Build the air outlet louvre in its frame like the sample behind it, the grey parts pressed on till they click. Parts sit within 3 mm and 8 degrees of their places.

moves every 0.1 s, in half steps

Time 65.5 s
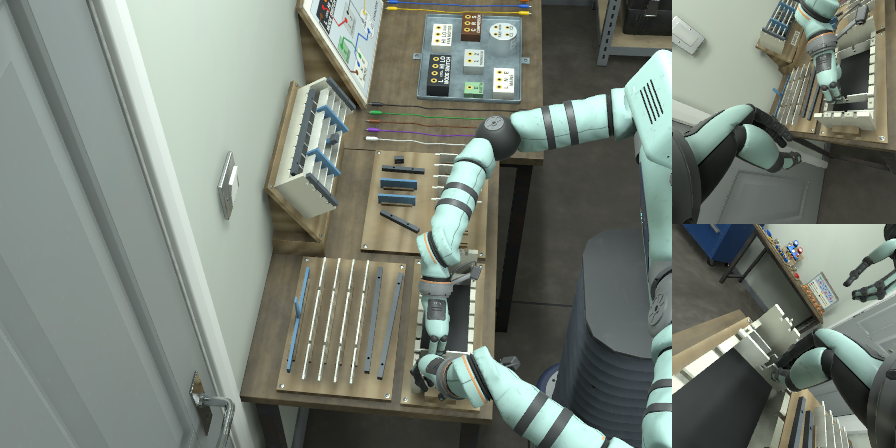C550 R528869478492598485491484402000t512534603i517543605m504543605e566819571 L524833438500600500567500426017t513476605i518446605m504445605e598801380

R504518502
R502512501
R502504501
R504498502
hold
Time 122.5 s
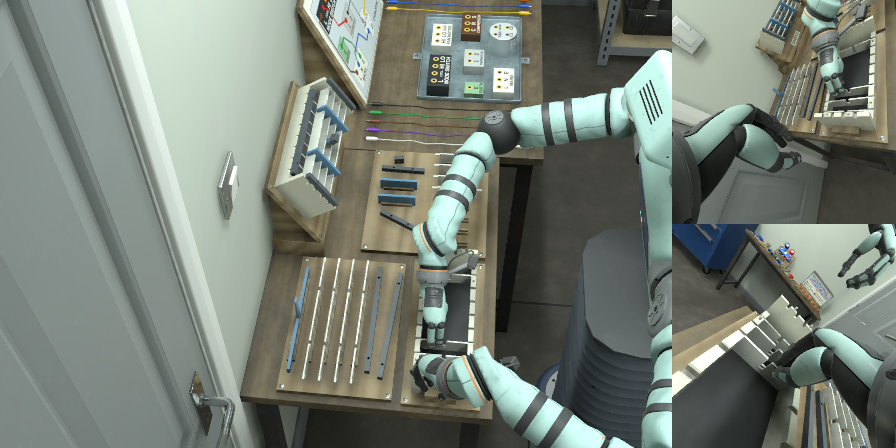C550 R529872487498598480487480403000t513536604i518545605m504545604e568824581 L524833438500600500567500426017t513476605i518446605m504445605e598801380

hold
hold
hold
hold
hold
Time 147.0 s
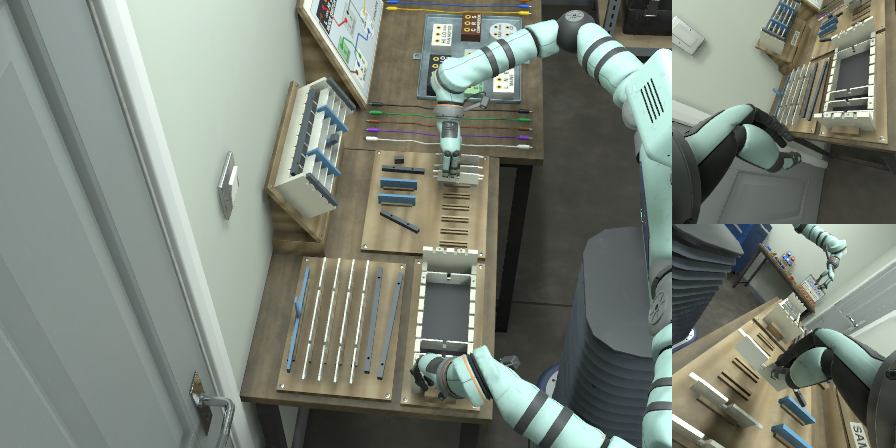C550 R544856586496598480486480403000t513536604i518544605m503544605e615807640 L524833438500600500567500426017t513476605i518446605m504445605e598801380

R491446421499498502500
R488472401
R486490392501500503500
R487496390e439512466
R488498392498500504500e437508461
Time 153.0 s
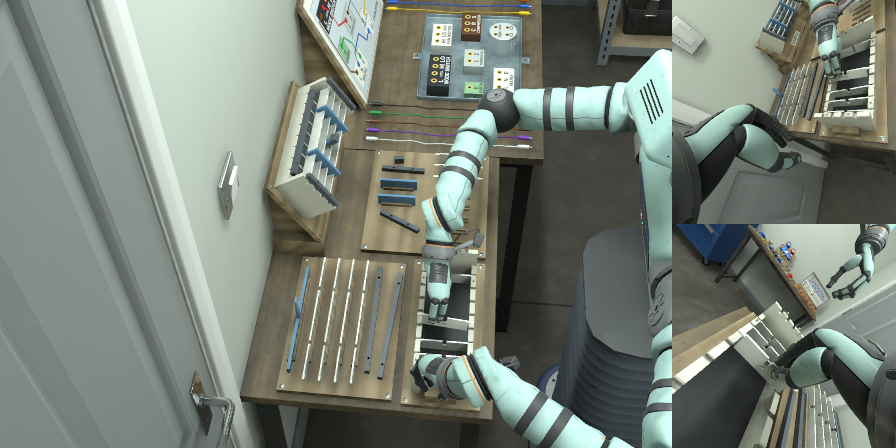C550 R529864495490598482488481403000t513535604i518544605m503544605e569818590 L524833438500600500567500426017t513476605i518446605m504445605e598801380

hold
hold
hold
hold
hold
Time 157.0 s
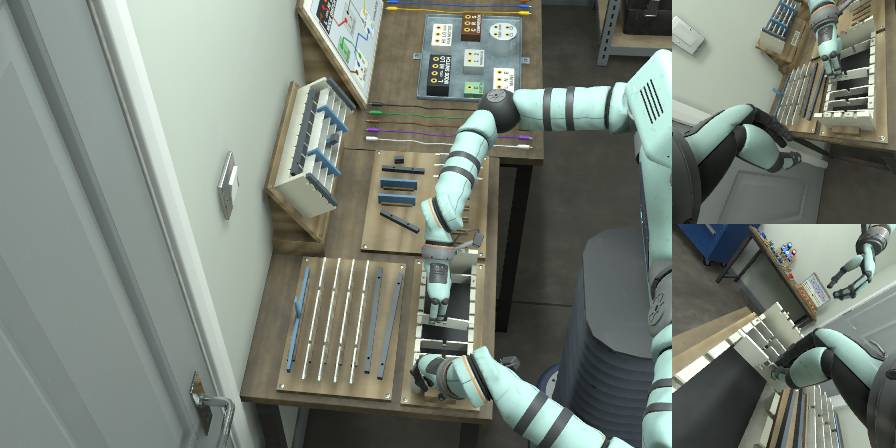C550 R529864495490598482490481402000t513535604i518544605m504544605e569818590 L524833438500600500567500426017t513476605i518446605m504445605e599801380

R505504498502492501500
R504506502
R505504503
R506504501
R504506502500500496500
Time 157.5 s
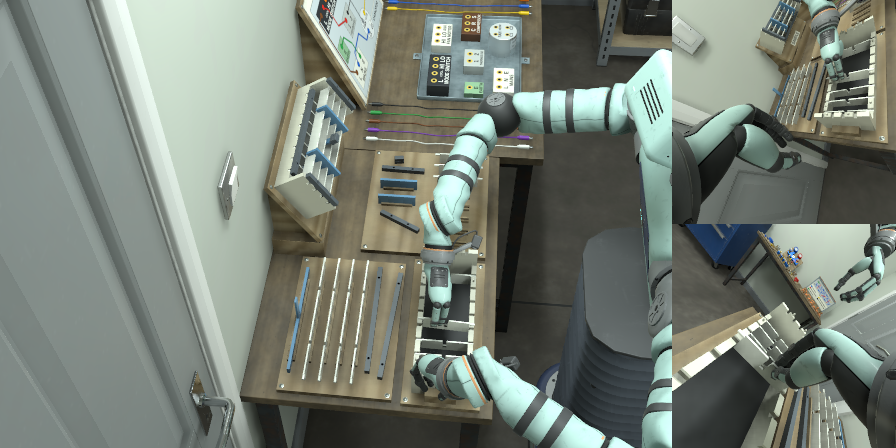C550 R530866495490598483493482402000t513535604i518544605m504544605e569819589 L524833438500600500567500426017t513476605i518446605m504445605e598801380

R499510502498500490500
R499514502498500490500
R502520501499500493500
R502518501
R502512501
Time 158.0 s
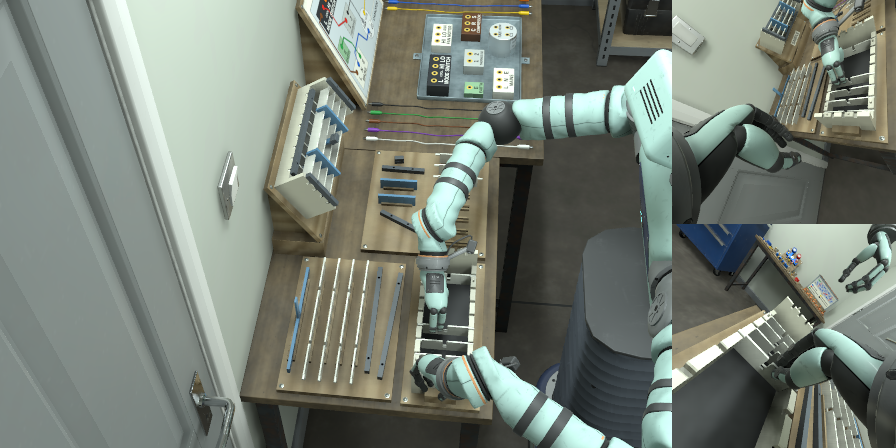C550 R530871495498598482492482402000t513535604i518544605m504544605e569823587 L524833438500600500567500426017t513476605i518446605m504445605e598801380

hold
R504498502
hold
hold
hold
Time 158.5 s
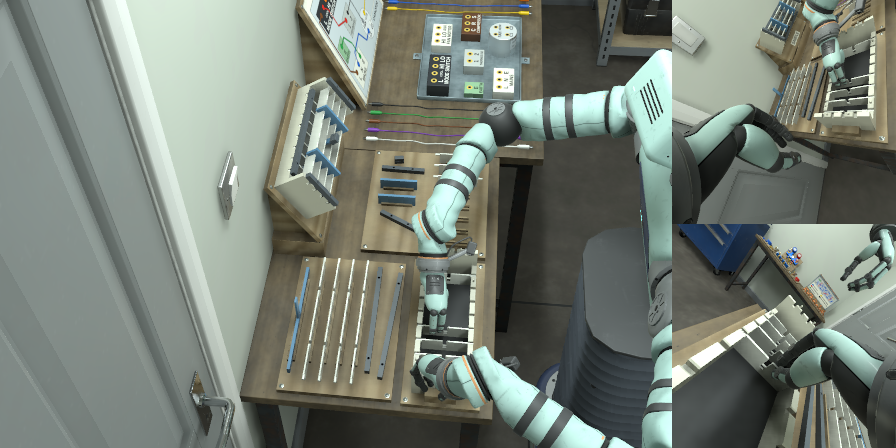C550 R530872495497598482492482402000t513535604i518544605m504544605e569824587 L524833438500600500567500426017t513476605i518446605m504445605e599801380

hold
hold
hold
hold
hold
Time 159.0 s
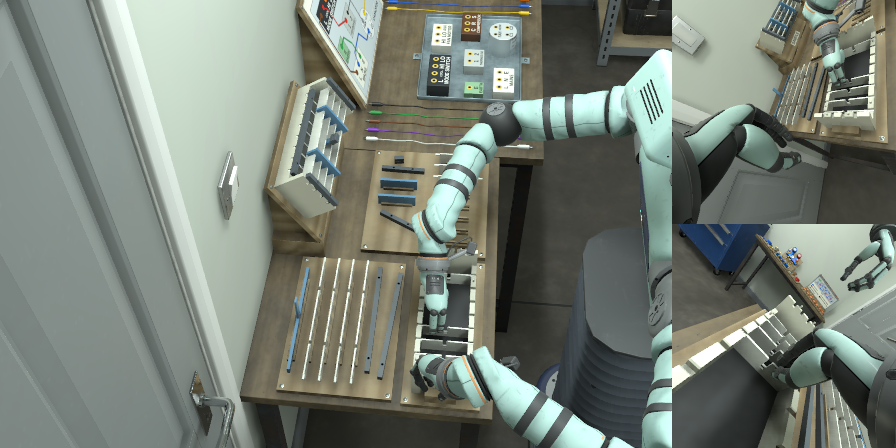C550 R530872495497598482492482402000t513535604i518544605m504544605e569824587 L524833438500600500567500426017t513476605i518446605m504445605e599801380

hold
hold
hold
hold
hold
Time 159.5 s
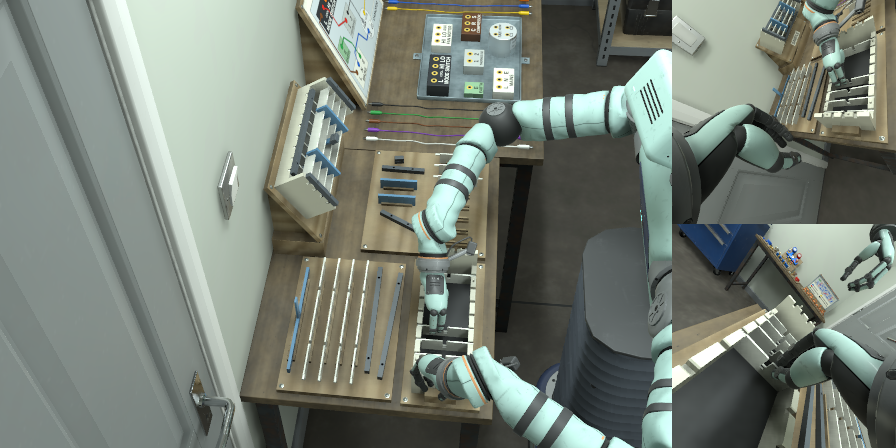C550 R530872495497598482492482402000t513535604i518544605m504544605e569824587 L524833438500600500567500426017t513476605i518446605m504445605e599801380

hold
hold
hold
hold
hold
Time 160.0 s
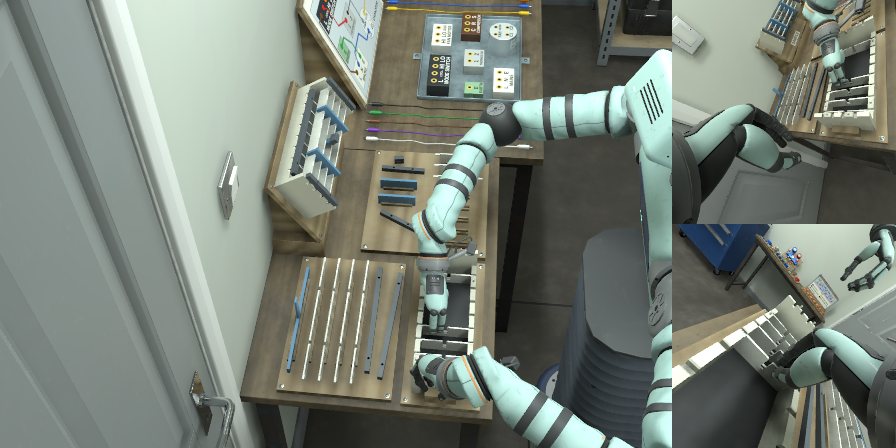C550 R530872495497598482492482402000t513535604i518544605m504544605e569824587 L524833438500600500567500426017t513476605i518446605m504445605e599801380

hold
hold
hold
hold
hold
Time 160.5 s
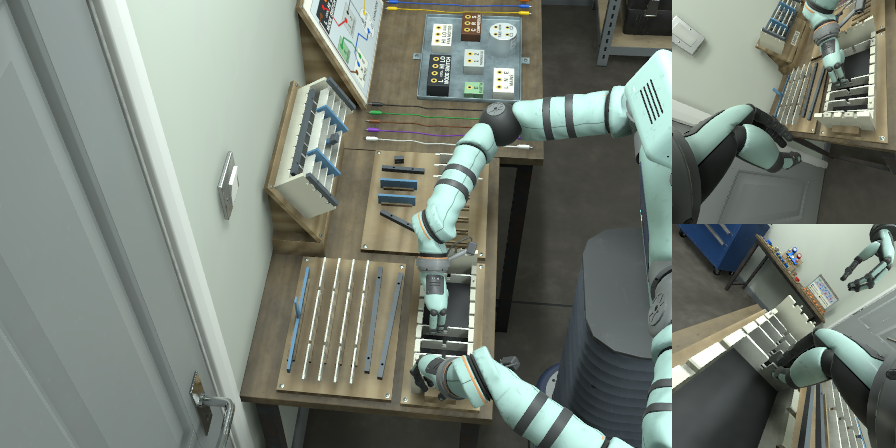C550 R530872495497598482492482402000t513535604i518544605m504544605e569824587 L524833438500600500567500426017t513476605i518446605m504445605e599801380

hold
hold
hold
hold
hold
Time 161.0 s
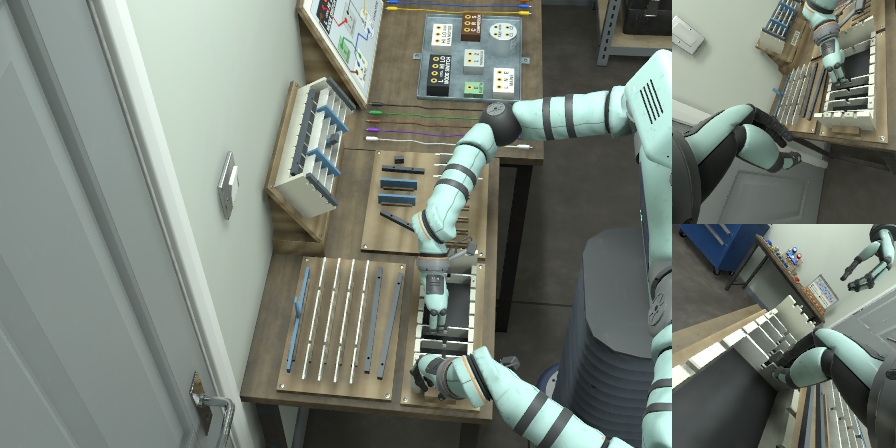C550 R530872495497598482492482402000t513535604i518544605m504544605e569824587 L524833438500600500567500426017t513476605i518446605m504445605e599801380

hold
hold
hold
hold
Rt505537475i497473482m501483489
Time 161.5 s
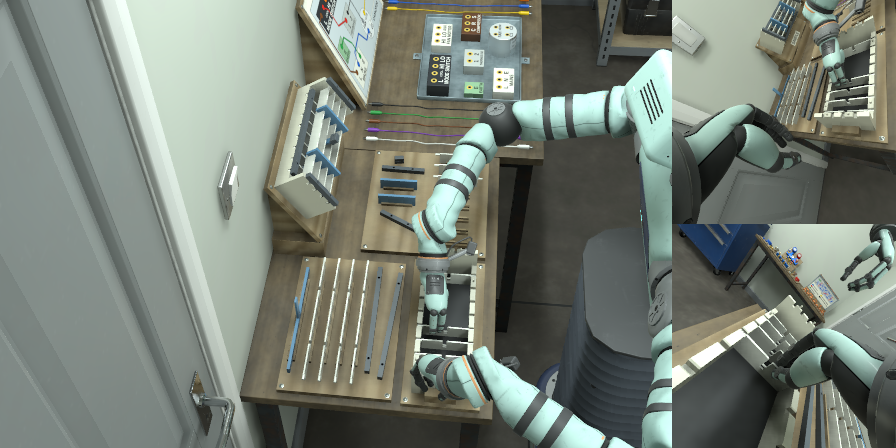C550 R530872495497598482492482402000t513535604i518544605m504544605e569824587 L524833438500600500567500426017t513476605i518446605m504445605e599801380

hold
hold
hold
hold
hold
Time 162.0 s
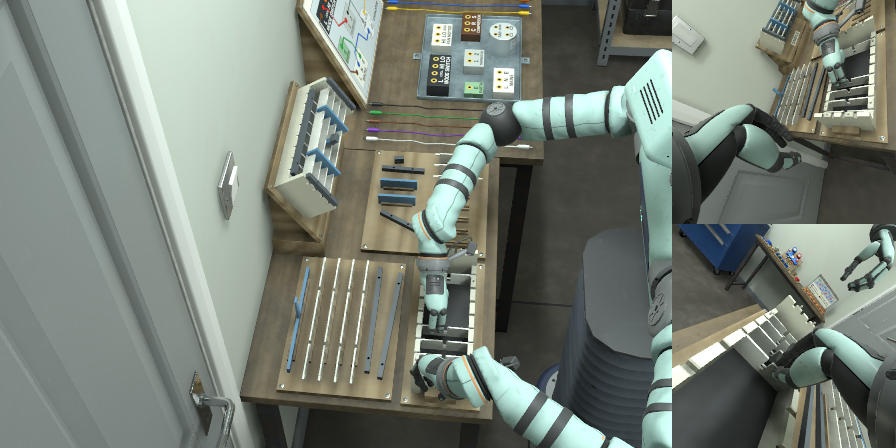C550 R530872495497598482492482402000t513535604i518544605m503544605e569824587 L524833438500600500567500426017t513476605i518446605m504445605e599801380

hold
hold
hold
hold
hold
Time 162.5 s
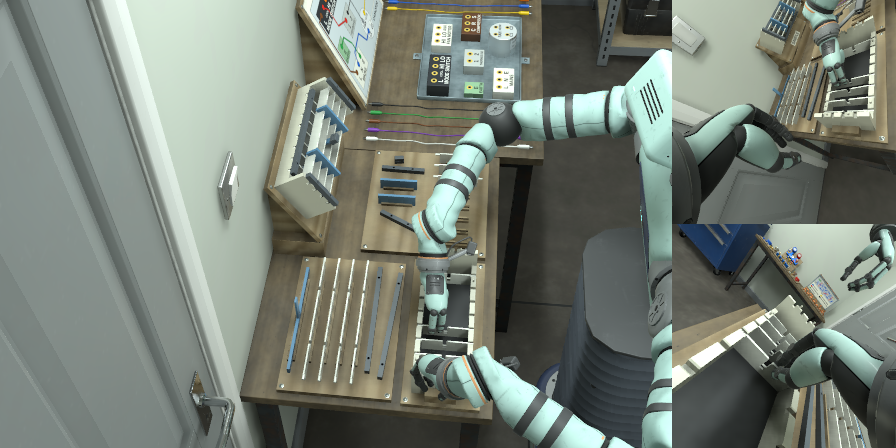C550 R530872495497598482492482402000t513535604i518544605m503544605e569824587 L524833438500600500567500426017t513476605i518446605m504445605e599801380

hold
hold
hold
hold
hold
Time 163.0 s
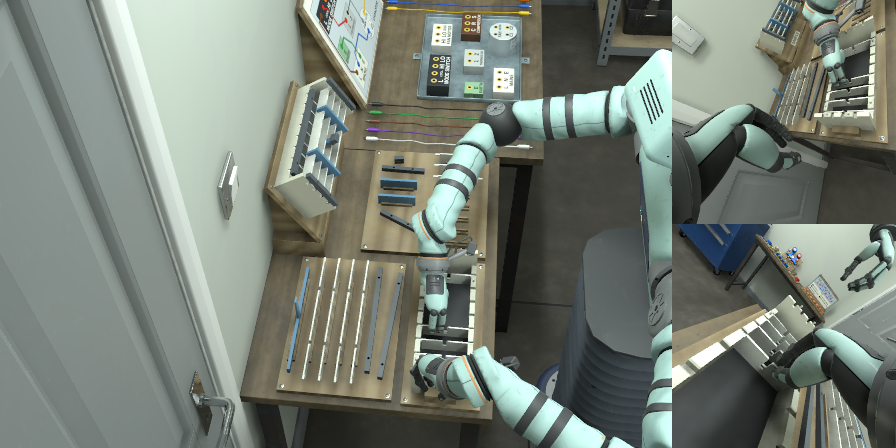C550 R530872495497598482492482402000t513535604i518544605m503544605e569824587 L524833438500600500567500426017t513476605i518446605m504445605e599801380

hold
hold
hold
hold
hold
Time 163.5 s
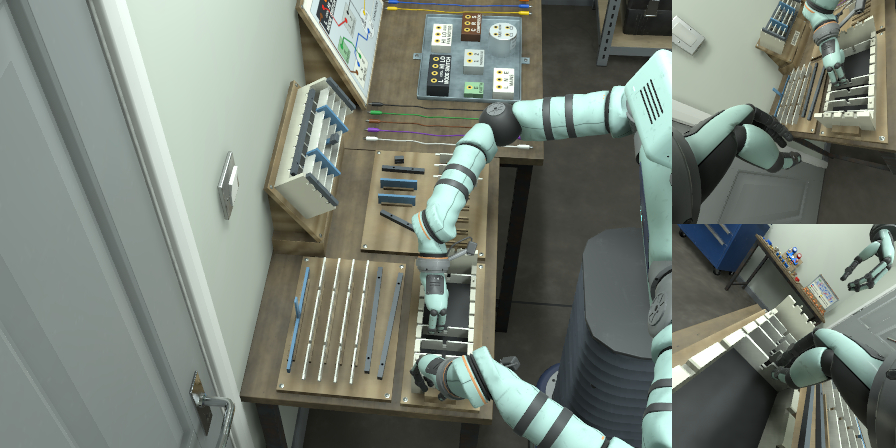C550 R530872495497598482492482402000t513535604i518544605m503544605e569824587 L524833438500600500567500426017t513476605i518446605m504445605e599801380

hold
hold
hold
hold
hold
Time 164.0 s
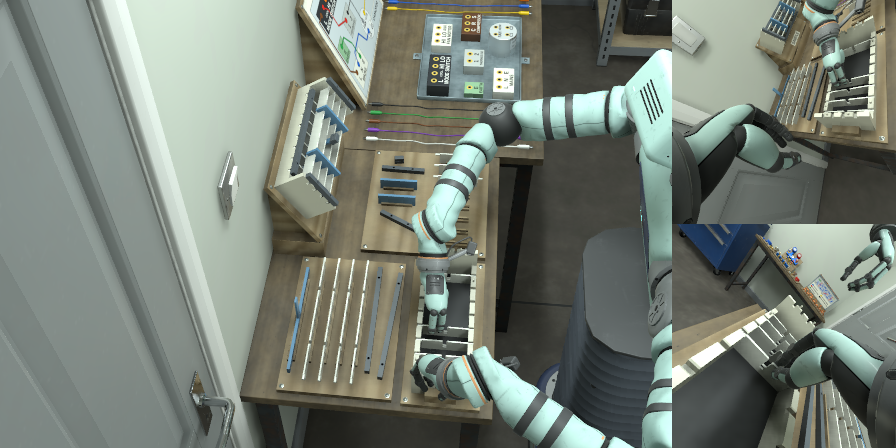C550 R530872495497598482492482402000t513535604i518544605m503544605e569824587 L524833438500600500567500426017t513476605i518446605m504445605e599801380

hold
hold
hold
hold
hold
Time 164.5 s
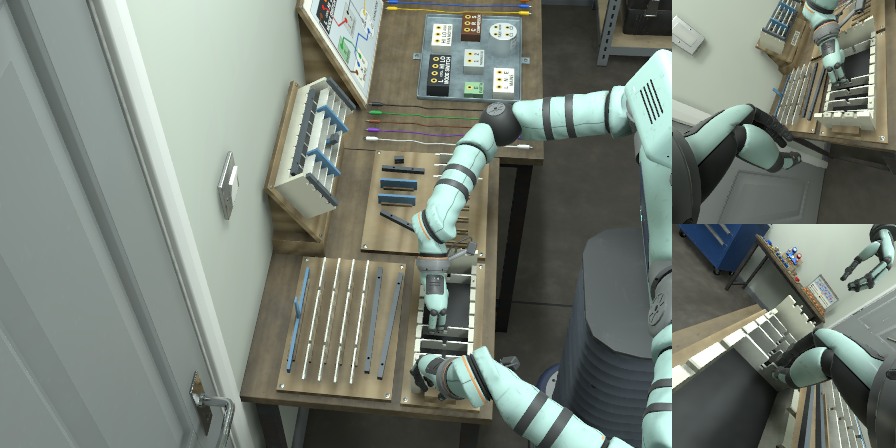C550 R530872495497598482492482402000t513535604i518544605m503544605e569824587 L524833438500600500567500426017t513476605i518446605m504445605e599801380

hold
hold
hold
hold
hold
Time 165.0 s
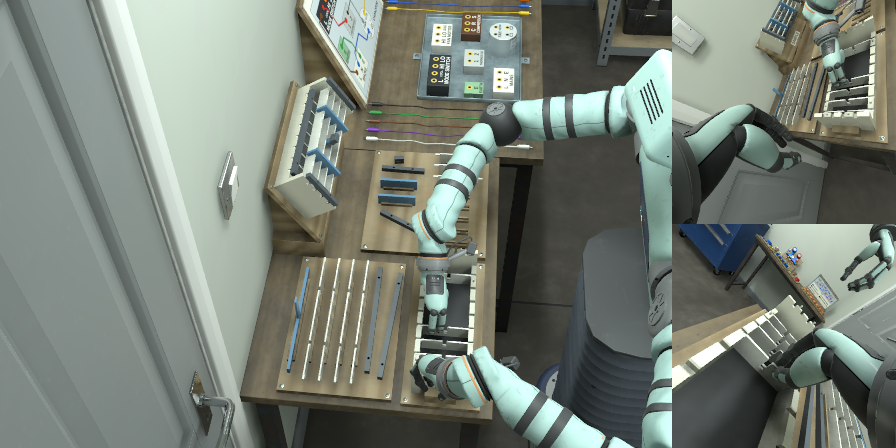C550 R530872495497598482492482402000t513535604i518544605m503544605e569824587 L524833438500600500567500426017t513476605i518446605m504445605e599801380

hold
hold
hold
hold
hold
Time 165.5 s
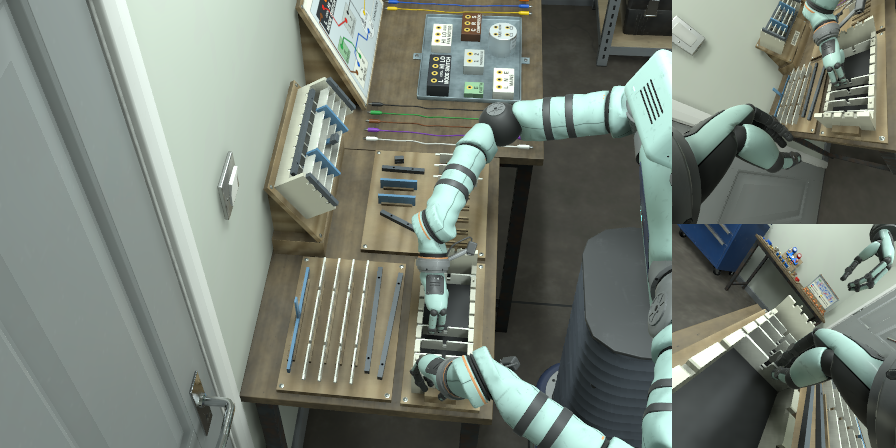C550 R530872495497598482492482402000t513535604i518544605m503544605e569824587 L524833438500600500567500426017t513476605i518446605m504445605e599801380

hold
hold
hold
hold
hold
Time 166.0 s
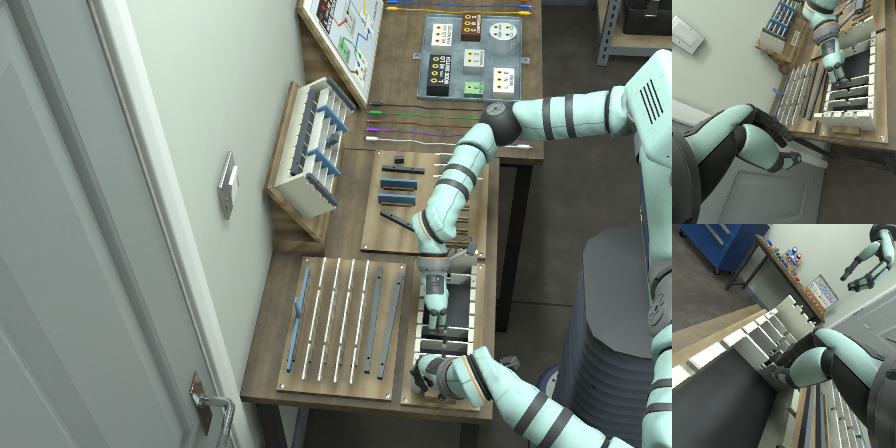C550 R530872495497598482492482402000t513535604i518544605m503544605e569824587 L524833438500600500567500426017t513476605i518446605m504445605e599801380

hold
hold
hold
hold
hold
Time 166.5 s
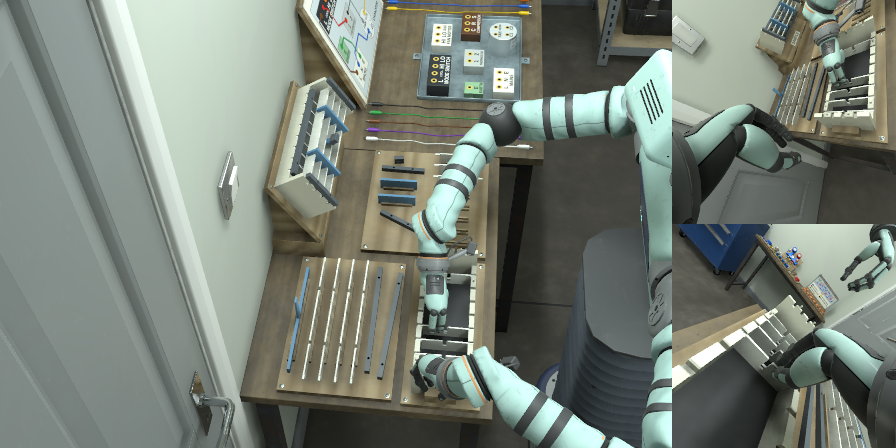C550 R530872495497598482492482402000t513535604i518544605m503544605e569824587 L524833438500600500567500426017t513476605i518446605m504445605e599801380

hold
Rt504535477i497474483m502484490
Rt501519492i498486494m501492496
Rt500499500i500501500m500499500
Rm500501500
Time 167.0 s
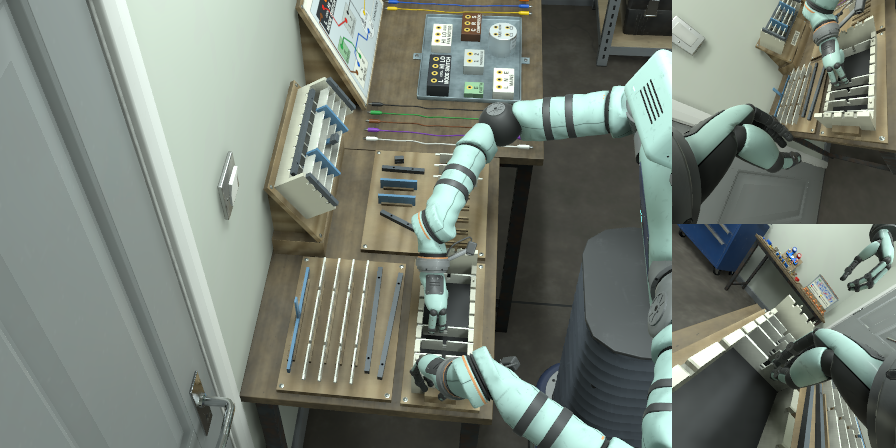C550 R530872495497598482492482402000t514534604i521544605m503544605e569824587 L524833438500600500567500426017t513476605i518446605m504445605e599801380

R504498502t499499500i497502500m500502500
Rt500499499i499502499m500503499
Rt500498499i499503499m500503499
Rt500493500i500507500m500507500
Ri499507500
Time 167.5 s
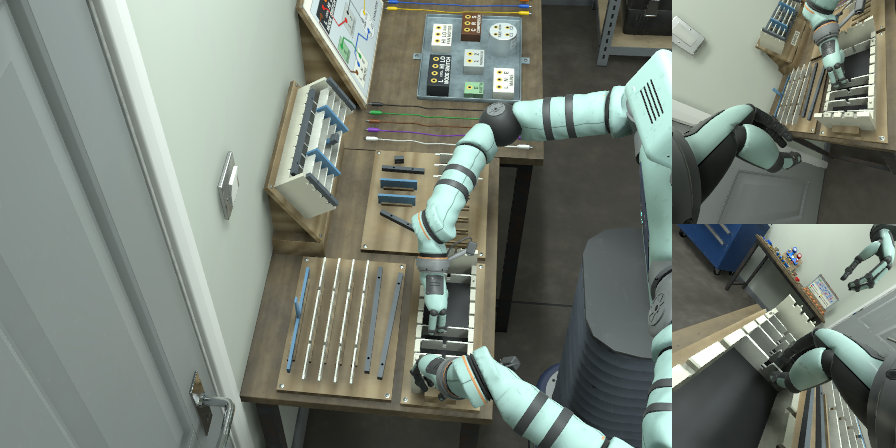C550 R530872495497598482492482402006t513530604i518549605m503548605e569824587 L524833438500600500567500426017t513476605i518446605m504445605e598801380

Rt499496501i500504501
hold
R504490502
R504482502
R502470501
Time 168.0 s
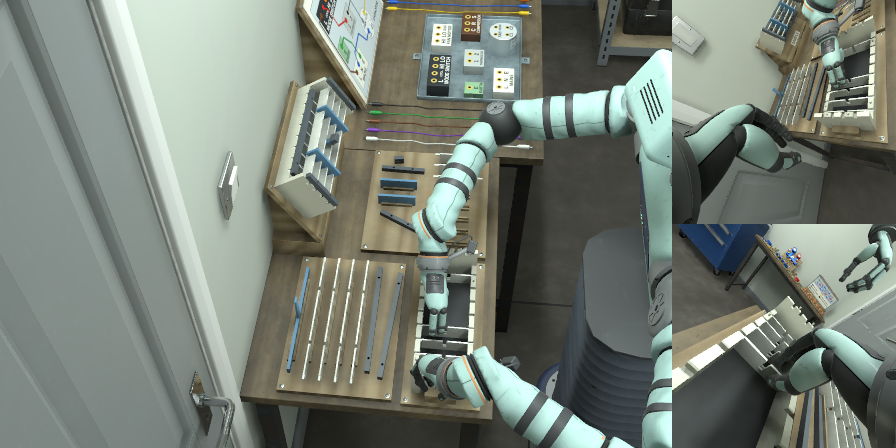C550 R530871495497598482492482402014t512526605i518553606m503553605e569823587 L524833438500600500567500426017t513476605i518446605m504445605e599801380

R502454501
R504436513
R507420531e499448533
R511432557
R514460586500502500500
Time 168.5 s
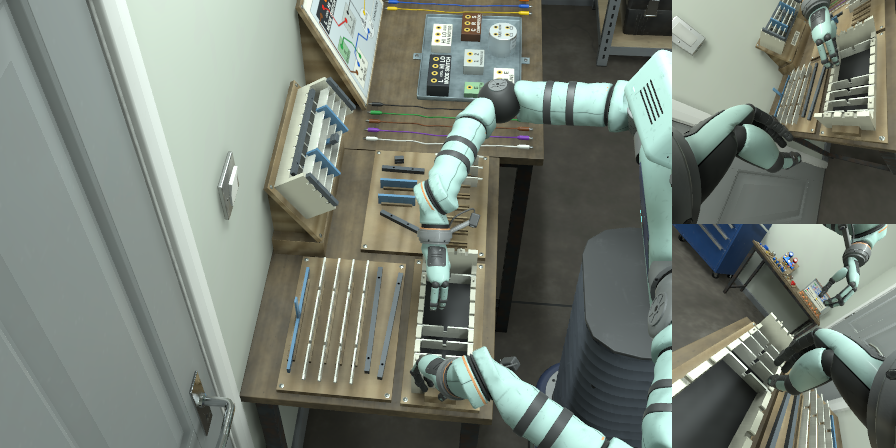C550 R531854501497598482492482402014t512526605i518553606m503553605e569813595 L524833437500600501567500426017t513476605i518446605m504445605e598801380

R517482601
R517494606
R516500608499500497500
R517500606499502497500
R517498606
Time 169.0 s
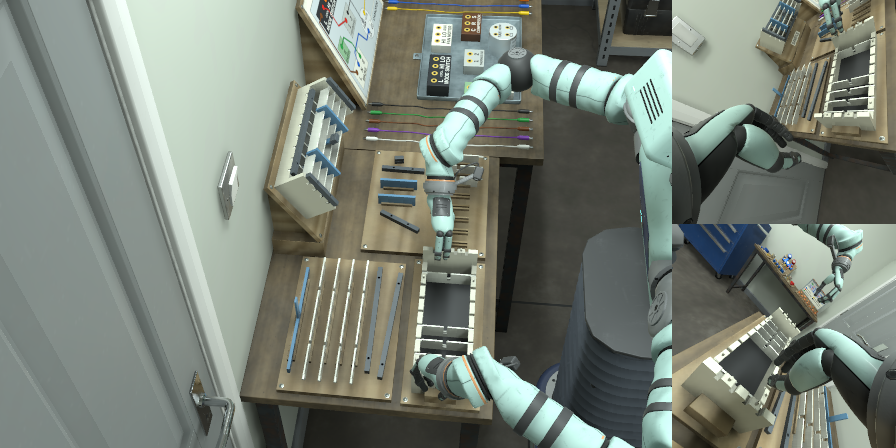C550 R535852527497598481490481402014t512526605i518553606m503553605e583812617 L524833438500600500567500426017t513476605i518446605m504445605e599801380

R517498606e558492562
R517500606500502500500e559490555
R516500608e560492549
R516500608
R517500606499502497500
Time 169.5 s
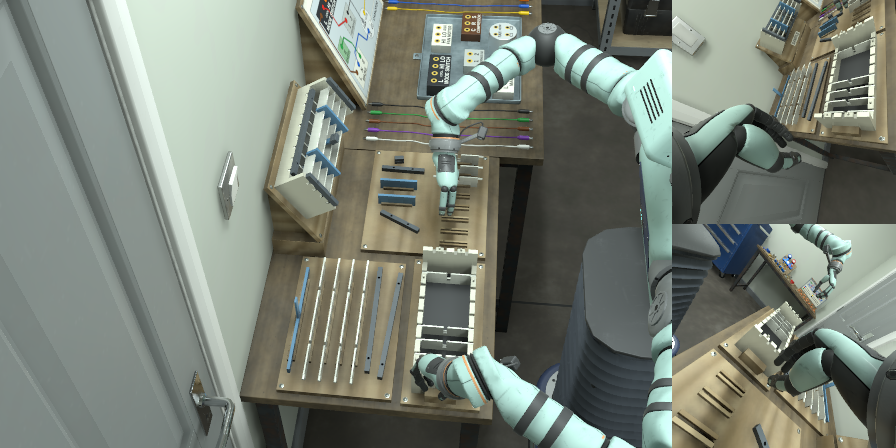C550 R540852559496598481489481403014t512526605i518553606m503553605e600810633 L524833438500600500567500426017t513476605i518446605m504445605e599801380

R516500605
R516500605
R516502605
R516506605500502500500e543484518
R514528591
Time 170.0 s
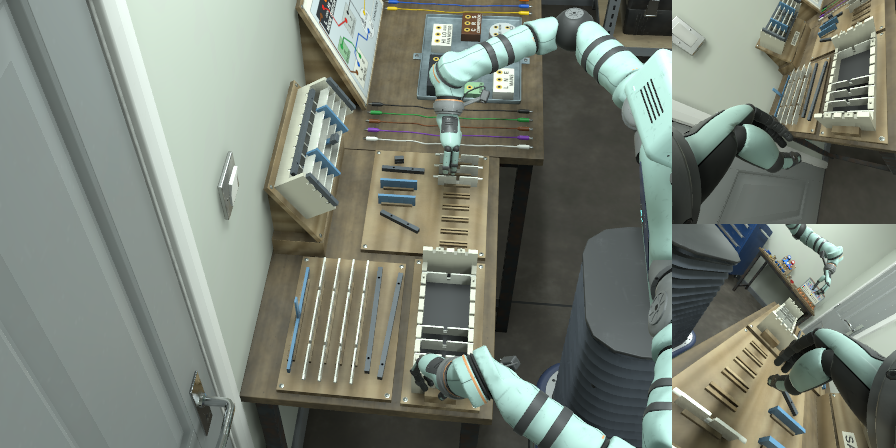C550 R544853587497598480487480403014t512526605i518553606m503553605e615806640 L524833438500600500567500426017t513476605i518446605m504445605e598801380

R511560566
R507570539
R503560515
R502538501
R503514499
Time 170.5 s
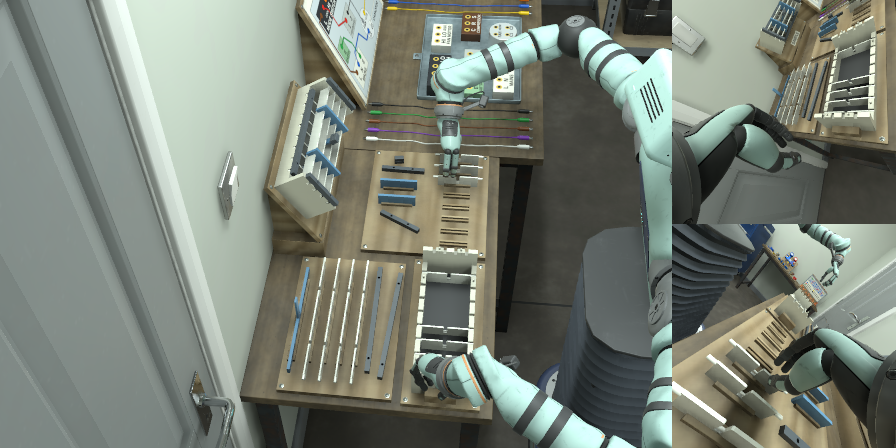C550 R545868597497598480487479403014t512526605i518553606m503553605e617813640 L524833438500600500567500426017t513476605i518446605m504445605e598801380

hold
hold
hold
hold
hold
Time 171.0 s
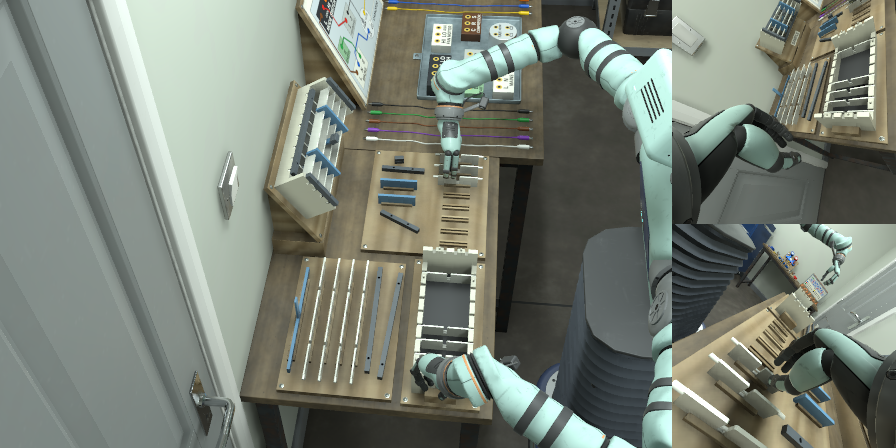C550 R545869597497598480487480403014t512526605i518553606m503553605e617813640 L524833438500600500567500426017t513476605i518446605m504445605e598801380

R501496498
hold
hold
hold
hold
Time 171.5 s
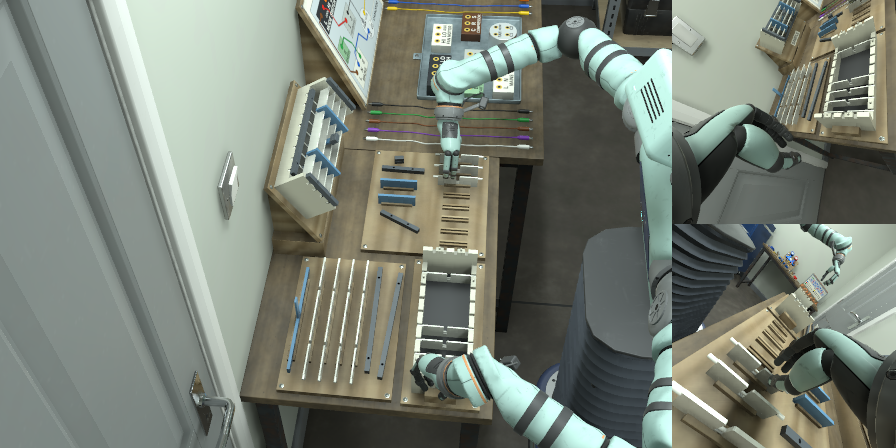C550 R545869597497598480487480403014t512526605i518553606m503553605e617813640 L524833438500600500567500426017t513476605i518446605m504445605e598801380

hold
hold
hold
hold
hold
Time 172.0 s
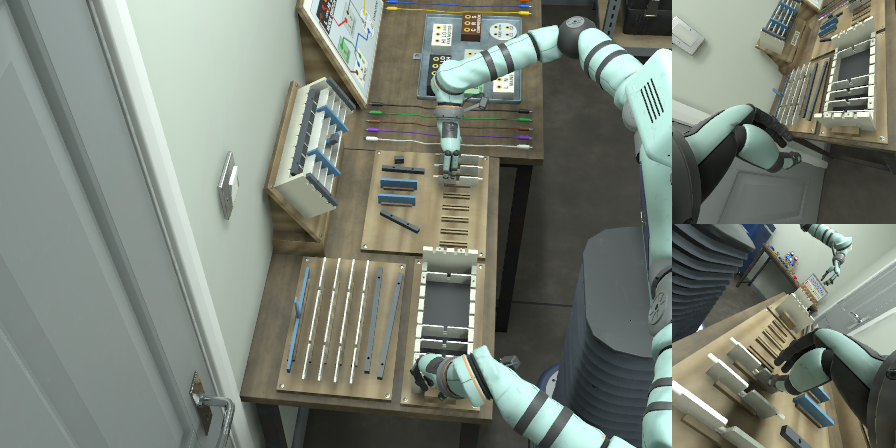C550 R545869597497598480487480403014t512526605i518553606m503553605e617813640 L524833438500600500567500426017t513476605i518446605m504445605e598801380

hold
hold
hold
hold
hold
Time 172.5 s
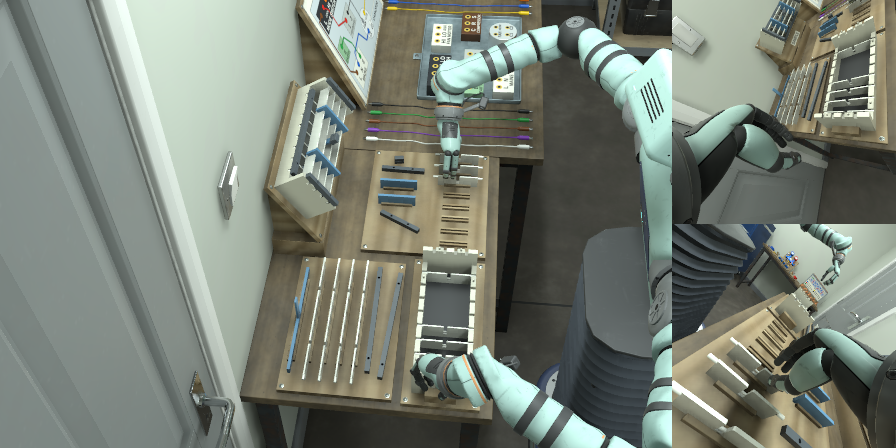C550 R545869597497598480487480403014t512526605i518553606m503553605e617813640 L524833438500600500567500426017t513476605i518446605m504445605e598801380

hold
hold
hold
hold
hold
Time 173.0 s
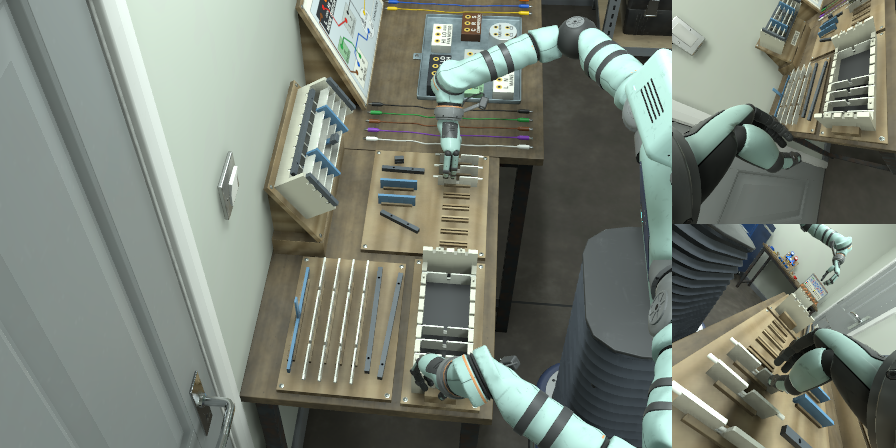C550 R545869597497598480487480403014t512526605i518553606m503553605e617813640 L524833438500600500567500426017t513476605i518446605m504445605e598801380

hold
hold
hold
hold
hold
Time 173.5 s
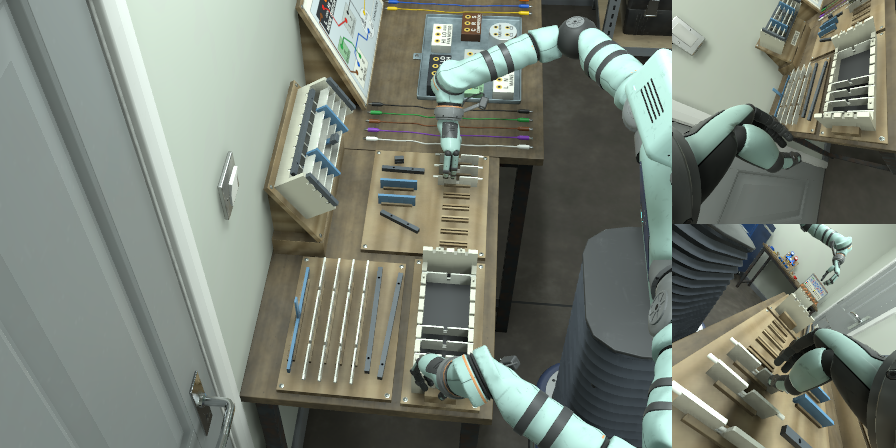C550 R545869597497598480487480403014t512526605i518553606m503553605e617813640 L524833438500600500567500426017t513476605i518446605m504445605e598801380

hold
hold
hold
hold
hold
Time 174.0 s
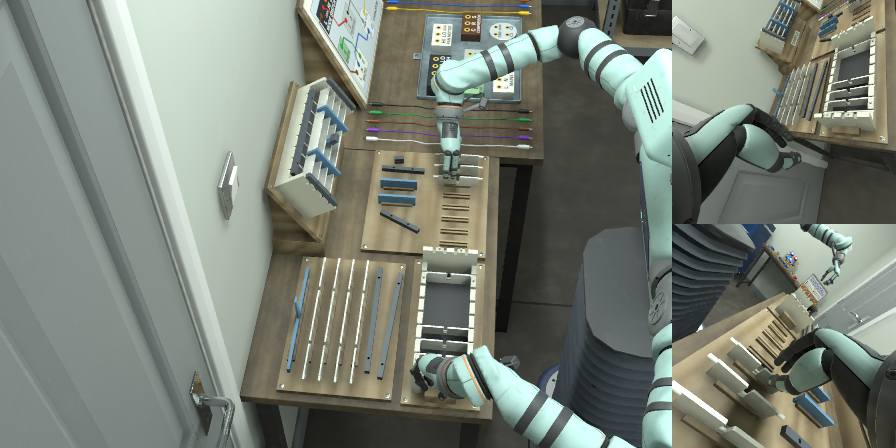C550 R545869597497598480487480403014t512526605i518553606m503553605e617813640 L524833438500600500567500426017t513476605i518446605m504445605e598801380

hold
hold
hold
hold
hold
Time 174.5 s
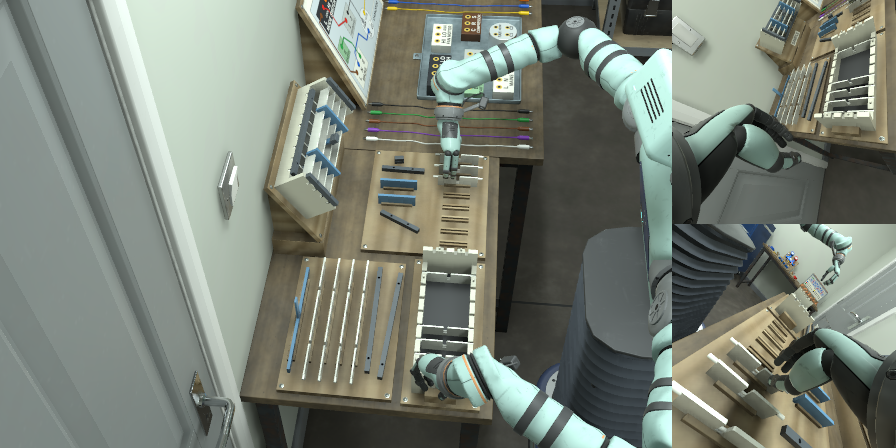C550 R545869597497598480487480403014t512526605i518553606m503553605e617813640 L524833438500600500567500426017t513476605i518446605m504445605e598801380

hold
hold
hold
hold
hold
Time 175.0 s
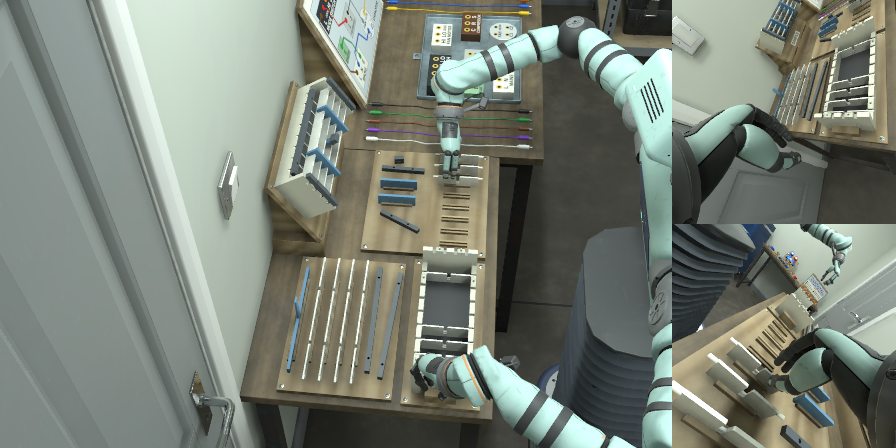C550 R545869597497598480487480403014t512526605i518553606m503553605e617813640 L524833438500600500567500426017t513476605i518446605m504445605e598801380

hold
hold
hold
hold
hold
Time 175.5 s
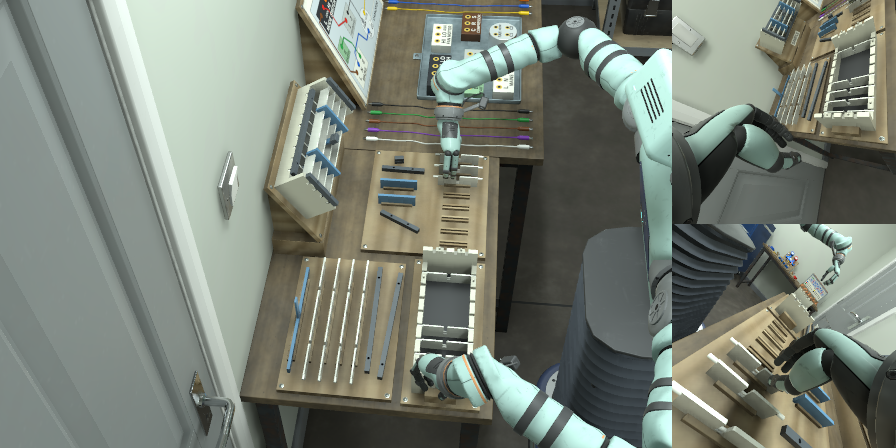C550 R545869597497598480487480403014t512526605i518553606m503553605e617813640 L524833438500600500567500426017t513476605i518446605m504445605e598801380

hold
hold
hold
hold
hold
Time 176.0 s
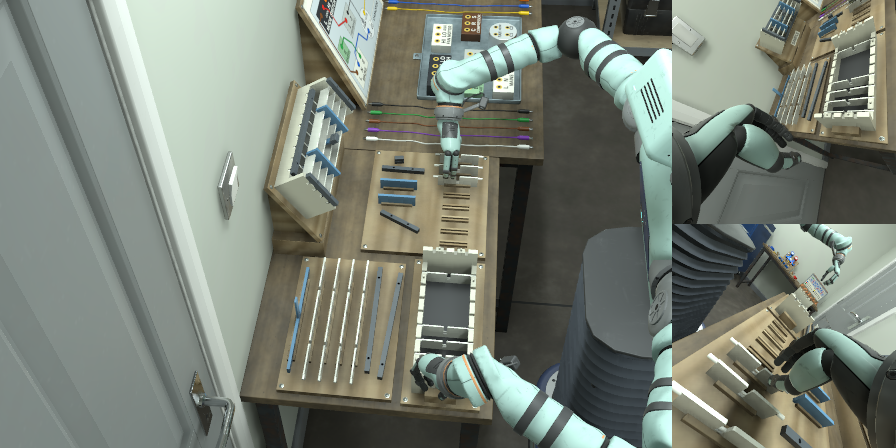C550 R545869597497598480487480403014t512526605i518553606m503553605e617813640 L524833438500600500567500426017t513476605i518446605m504445605e598801380

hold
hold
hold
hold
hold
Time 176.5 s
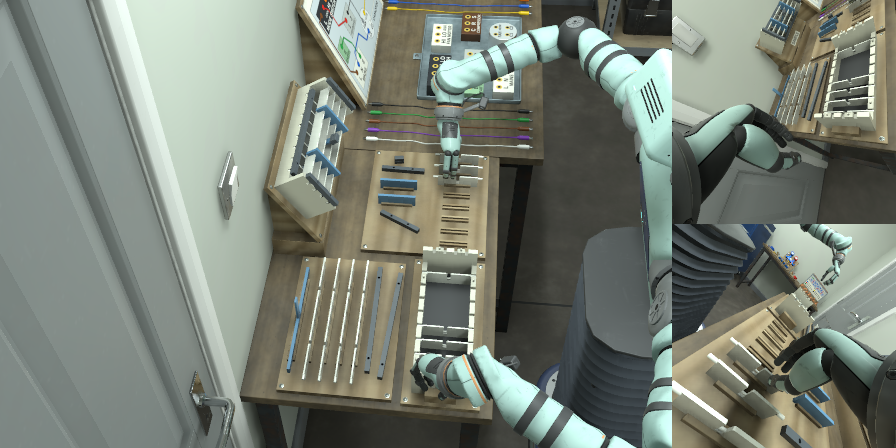C550 R545869597497598480487480403014t512526605i518553606m503553605e617813640 L524833438500600500567500426017t513476605i518446605m504445605e598801380

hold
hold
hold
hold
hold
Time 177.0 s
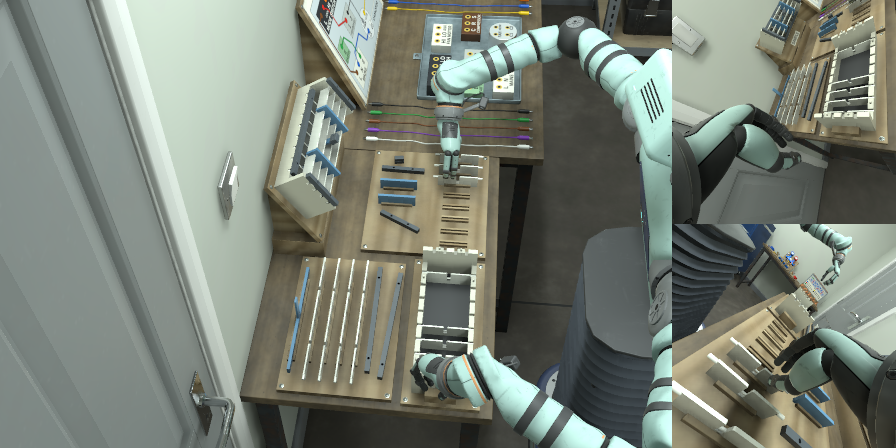C550 R545869597497598480487480403014t512526605i518553606m503553605e617813640 L524833438500600500567500426017t513476605i518446605m504445605e598801380

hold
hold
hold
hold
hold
